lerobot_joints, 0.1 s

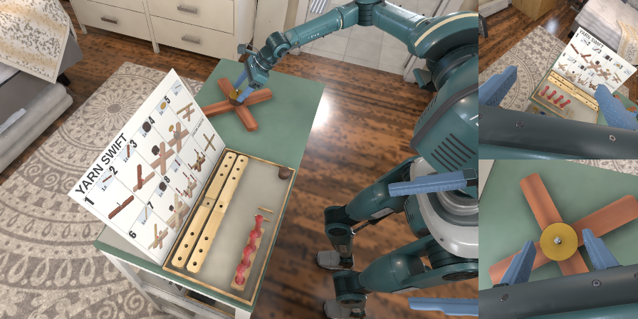R joints 62 71 -79 93 -110 42 16, 548 -396 65, 55 11 -82, 21 -98 1, 66. L joints 40 90 22 141 -85 87 62, 335 298 463, 86 -9 -50, 1 -98 21, 110. Torso joints 444. Base. Camera 523 433 777, 1 -60 -80, -100 -5 2
{"right_j1.pos": 62.0, "right_j2.pos": 70.8, "right_j3.pos": -78.6, "right_j4.pos": 93.5, "right_j5.pos": -109.9, "right_j6.pos": 42.0, "right_j7.pos": 16.3, "right_grip.pos": 60, "left_j1.pos": 40.1, "left_j2.pos": 90.3, "left_j3.pos": 21.6, "left_j4.pos": 141.2, "left_j5.pos": -85.3, "left_j6.pos": 86.6, "left_j7.pos": 61.9, "left_grip.pos": 100, "t1.pos": 444.0, "forward.pos": 0.0, "left.pos": 0.0, "turn_left.pos": 0.0}

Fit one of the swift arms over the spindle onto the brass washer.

{"right_j1.pos": 62.2, "right_j2.pos": 71.0, "right_j3.pos": -78.4, "right_j4.pos": 93.8, "right_j5.pos": -109.8, "right_j6.pos": 42.4, "right_j7.pos": 16.3, "right_grip.pos": 60, "left_j1.pos": 40.1, "left_j2.pos": 90.3, "left_j3.pos": 21.6, "left_j4.pos": 141.2, "left_j5.pos": -85.3, "left_j6.pos": 86.7, "left_j7.pos": 61.9, "left_grip.pos": 100, "t1.pos": 444.0, "forward.pos": 0.0, "left.pos": 0.0, "turn_left.pos": 0.0}
